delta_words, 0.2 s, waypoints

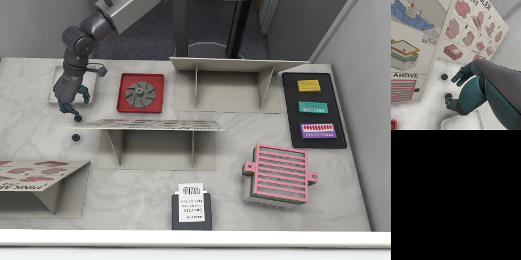R -368 792 427, 0 100 1, -60 0 -80, 36, tips 15 22 122, 24 73 123, 6 73 123, -8 31 78, -18 32 70. Base. Camera 902, 2 92 40, 100 -3 0

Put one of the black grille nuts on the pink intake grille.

R left 35 down 36 away 3 cw 2 open 1t500500500m500500500r500500500l501500500
